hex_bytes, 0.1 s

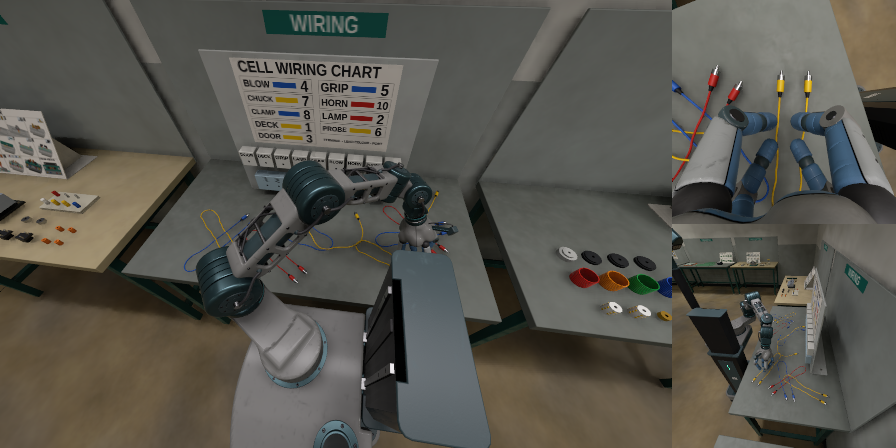R 273 645 385, 28 95 -15, -92 22 -31, 31, tips 0 -25 158, 25 0 158, 0 25 157, -25 0 157. Base. Head -83 52. Camera 736, 0 78 62, 100 0 0

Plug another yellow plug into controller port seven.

7FE80B84681381C810CE9800800800800800800800800800800800800800800800800800
